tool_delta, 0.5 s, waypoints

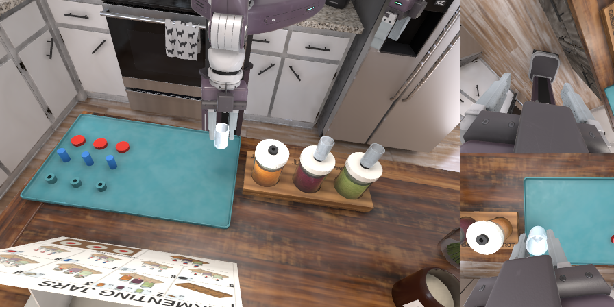R 13 443 438, 0 97 -22, -100 -1 -7, 35. L 493 341 766, 0 100 0, -77 0 -63, 94. Base. Camera 641, 6 76 64, 100 -8 0

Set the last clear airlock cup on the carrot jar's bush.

R508385480508500473489 L500500500500500500500 B500500500
